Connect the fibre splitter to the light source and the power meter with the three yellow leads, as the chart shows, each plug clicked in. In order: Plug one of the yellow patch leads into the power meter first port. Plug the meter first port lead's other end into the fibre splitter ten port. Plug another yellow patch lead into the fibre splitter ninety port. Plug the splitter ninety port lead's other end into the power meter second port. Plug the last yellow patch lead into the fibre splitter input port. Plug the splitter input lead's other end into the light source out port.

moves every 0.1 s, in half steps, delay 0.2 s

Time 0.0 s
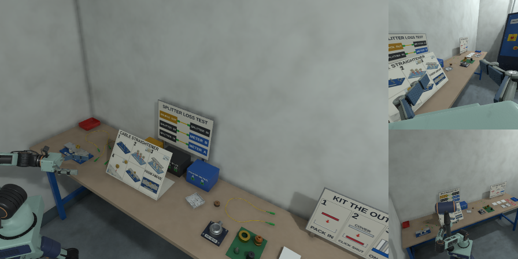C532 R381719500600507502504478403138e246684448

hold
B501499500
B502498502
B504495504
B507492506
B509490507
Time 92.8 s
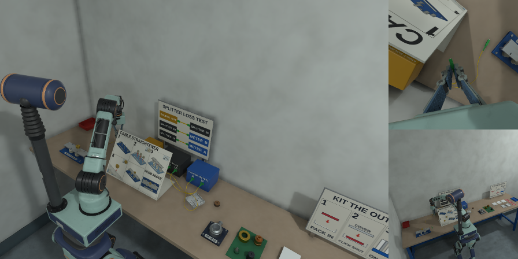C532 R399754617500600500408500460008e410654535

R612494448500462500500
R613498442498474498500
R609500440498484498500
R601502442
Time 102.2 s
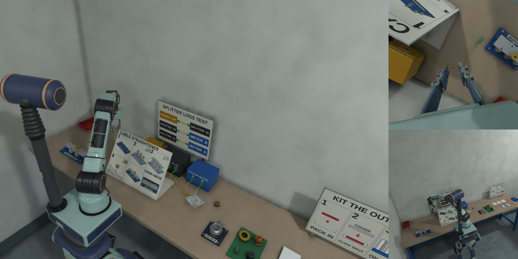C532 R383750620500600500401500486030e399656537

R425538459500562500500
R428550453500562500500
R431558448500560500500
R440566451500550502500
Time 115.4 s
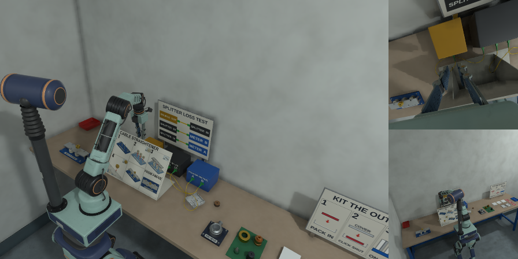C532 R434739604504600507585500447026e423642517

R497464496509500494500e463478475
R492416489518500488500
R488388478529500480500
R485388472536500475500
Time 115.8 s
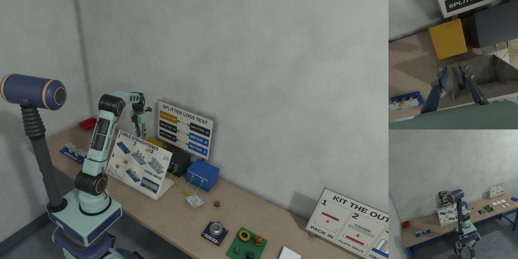C532 R434733604507599512585501447044e415637510

R480404471540500474500
R482420471542500474500
R485438472536500477500
R486454478529500480500
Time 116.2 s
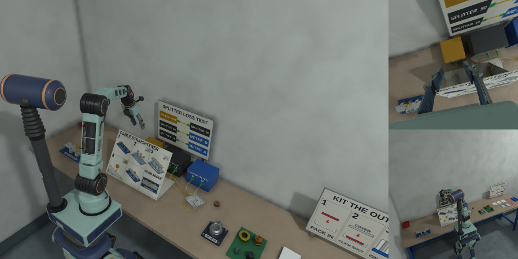C532 R430711598524589539585500447060e404626483

R489470486520500486500
R492484491513500491500
R497492496
R500498498502500500500
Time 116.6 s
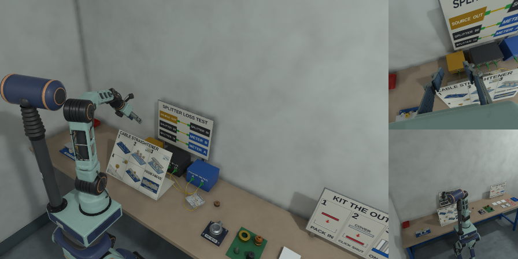C532 R427702594534576556585500447060e400625470

hold
hold
hold
hold
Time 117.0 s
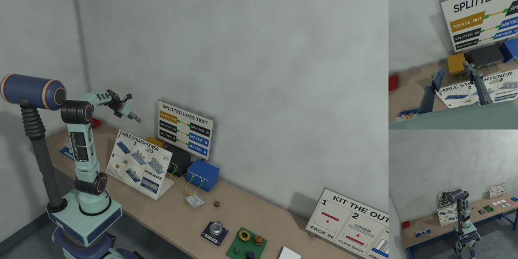C532 R427701593535574557585501447060e400625469

hold
hold
hold
hold
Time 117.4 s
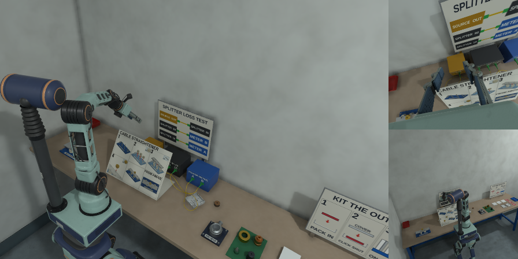C532 R427701593535574557585501447060e400625469

hold
hold
hold
hold
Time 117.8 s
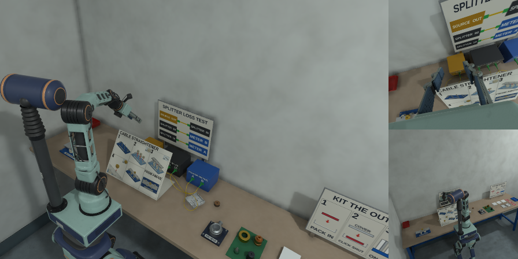C532 R427701593535574557585501447060e400625469

done
